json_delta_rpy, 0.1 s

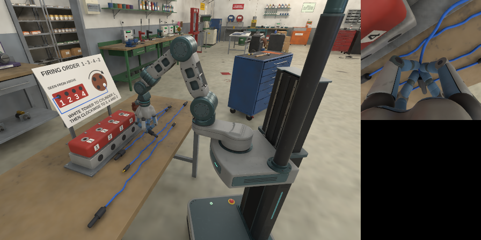R 491 -236 55, 1 -4 -100, -98 20 -1, 7, tips 0 -16 154, 9 0 153, 0 10 151, -18 0 155. Base. Camera 393 672 617, -9 -87 -49, -99 10 0

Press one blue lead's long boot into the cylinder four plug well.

{"arm": {"position": {"x": 0.7, "y": 1.4, "z": -7.7}, "grip": 0.00}}
